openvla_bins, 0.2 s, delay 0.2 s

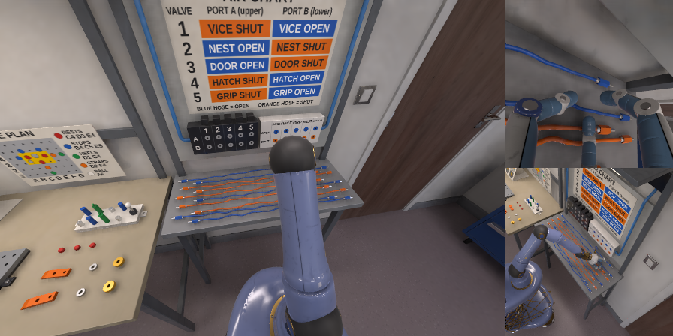R 274 -11 894, 27 2 96, 95 -16 -26, 35, tips 0 -25 146, 22 13 146, -22 13 146. Base. Head -10 41. Camera 617, 0 -75 -66

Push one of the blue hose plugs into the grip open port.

128 119 140 126 130 122 62 128 128 128 128 128 128 128 128 128 128 128 128 128 128
